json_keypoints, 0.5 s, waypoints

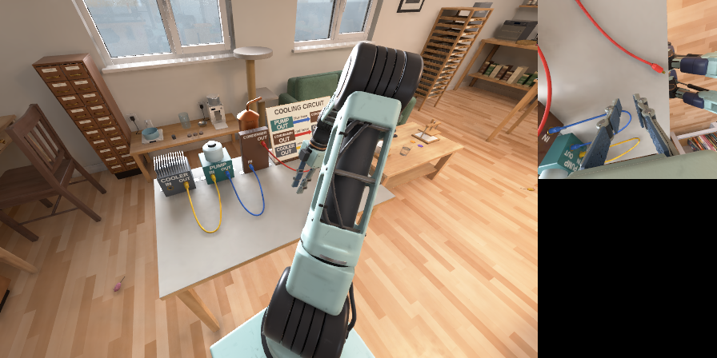R 407 -300 136, 4 29 -96, -99 13 0, 29. Base. Camera -9 92 704, 62 -38 -69, -52 -85 0
{"arm": {"points": [402.0, -335.1, 250.3, 430.9, -303.5, 135.6, 382.7, -297.0, 135.6]}, "base": [0.0, 0.0, 0.000]}

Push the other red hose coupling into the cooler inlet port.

{"arm": {"points": [334.1, -332.5, 203.3, 341.2, -290.2, 88.7, 297.2, -310.9, 88.6]}}
